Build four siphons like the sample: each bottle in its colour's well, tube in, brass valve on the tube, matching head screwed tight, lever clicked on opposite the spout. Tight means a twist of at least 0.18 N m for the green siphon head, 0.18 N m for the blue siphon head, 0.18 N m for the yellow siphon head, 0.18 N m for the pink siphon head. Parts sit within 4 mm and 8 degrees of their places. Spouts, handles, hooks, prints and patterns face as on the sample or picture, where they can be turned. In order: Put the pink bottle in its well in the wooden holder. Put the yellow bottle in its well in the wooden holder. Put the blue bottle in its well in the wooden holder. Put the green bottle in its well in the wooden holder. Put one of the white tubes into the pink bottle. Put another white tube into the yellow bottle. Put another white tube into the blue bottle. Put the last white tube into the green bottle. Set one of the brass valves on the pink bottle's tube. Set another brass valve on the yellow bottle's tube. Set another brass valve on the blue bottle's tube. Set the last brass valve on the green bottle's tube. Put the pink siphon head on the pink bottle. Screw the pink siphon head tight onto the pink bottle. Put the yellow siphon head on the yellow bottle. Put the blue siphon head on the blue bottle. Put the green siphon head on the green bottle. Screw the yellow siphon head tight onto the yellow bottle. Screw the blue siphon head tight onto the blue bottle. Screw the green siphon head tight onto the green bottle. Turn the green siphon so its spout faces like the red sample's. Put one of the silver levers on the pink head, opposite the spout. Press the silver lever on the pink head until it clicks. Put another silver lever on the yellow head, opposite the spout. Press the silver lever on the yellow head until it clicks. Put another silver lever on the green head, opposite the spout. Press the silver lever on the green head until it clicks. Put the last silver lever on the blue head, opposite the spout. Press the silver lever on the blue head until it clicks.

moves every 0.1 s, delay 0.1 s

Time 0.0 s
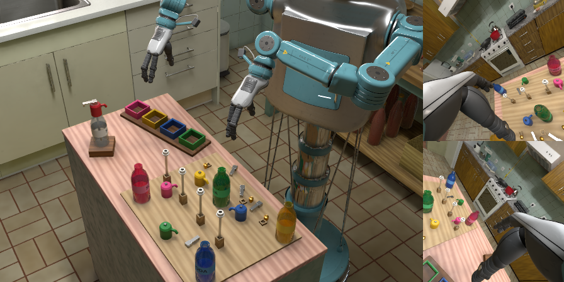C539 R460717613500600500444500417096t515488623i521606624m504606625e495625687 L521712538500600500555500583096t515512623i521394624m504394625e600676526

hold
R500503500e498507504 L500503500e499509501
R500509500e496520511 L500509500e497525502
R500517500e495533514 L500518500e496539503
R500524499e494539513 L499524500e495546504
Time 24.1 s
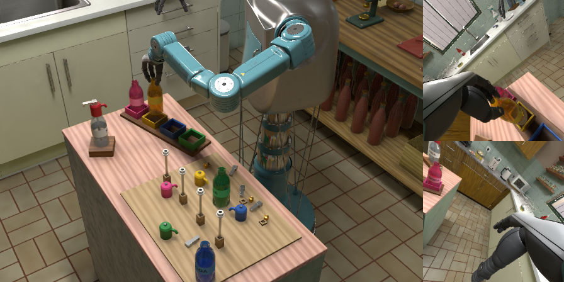C539 R460739769500600500402500481096t515488623i521606624m504606625e541660805 L449750650501600499563499423018t516469624i524436625m506436625e510715577

L497504501
hold
L500500500
L500501500
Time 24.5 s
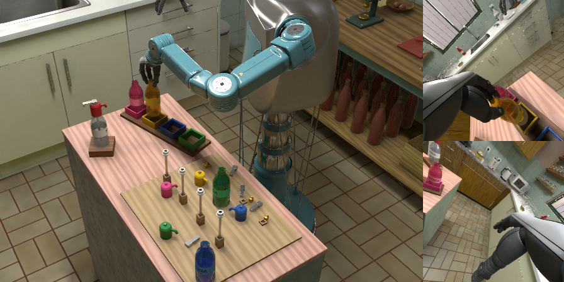C539 R460739769500600500402500481096t515488623i521606624m504606625e542660805 L447752651500600499564499423018t516469624i524436625m506436625e509716580

L500506500
L501511499
L501512499
L501510500
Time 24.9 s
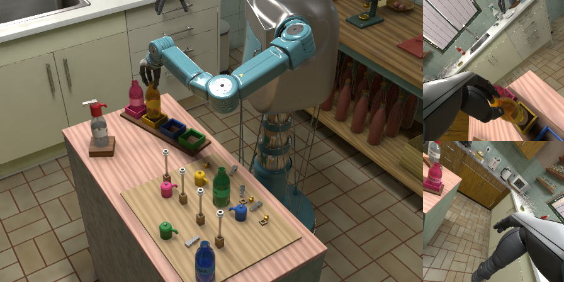C539 R460739769500600500402500481096t515488623i521606624m504606625e541660805 L447755650500600499564500423018t516469624i524436625m506436625e510717580

L500509500
L500508500
L500508500
L500508500
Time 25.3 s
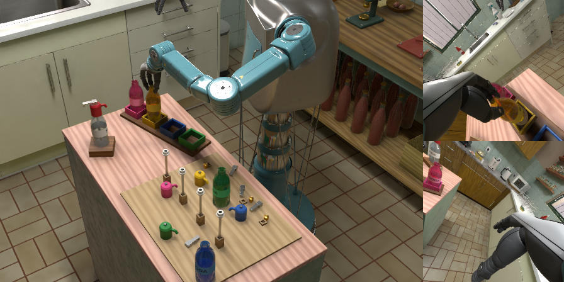C539 R460739769500600500402500481096t515488623i521606624m504606625e541660805 L447759650500600499564500423018t516469624i524436625m506436625e510719580

L500509500
L500508500
hold
L500501500
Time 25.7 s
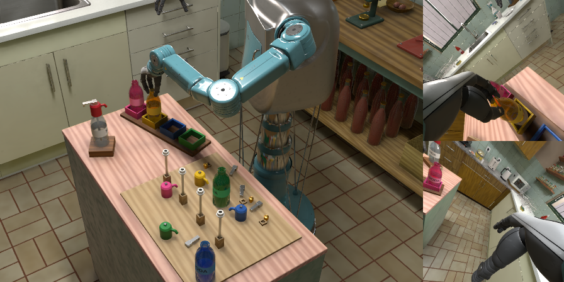C539 R460739769500600500402500481096t515488623i521606624m504606625e541660805 L447762650500600499564500423018t516469624i524436625m506436625e511721580

hold
hold
L500500500500501499500t500495499i499503500m500502500
Lt500501500i500501500m500501500
Li500499500m500499500
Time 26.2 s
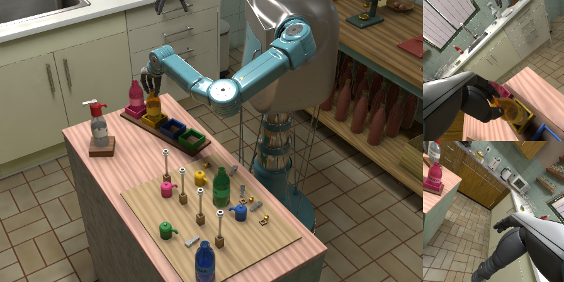C539 R460739769500600500402500481096t515488623i521606624m504606625e541660805 L447762650501600500563499423019t516469625i524435626m506436625e511721580

L500500500500499500500t500501500i500498500m500498500
Lt500501500i500497500m500497500
L500498500t500503500i500497500m500497500
L500489500t500509500i500493500m500492500
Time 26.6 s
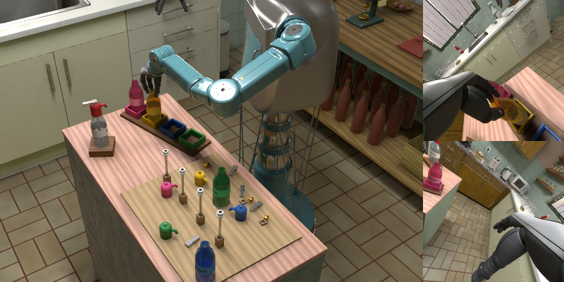C539 R460739769500600500402500481096t515488623i521606624m504606625e541660805 L447762650501600500564499423023t515471625i524433626m506433625e511721580

L501480498500498501500
L504480487500495501500m500496500
L508485474500491500500
L511491460500487499500
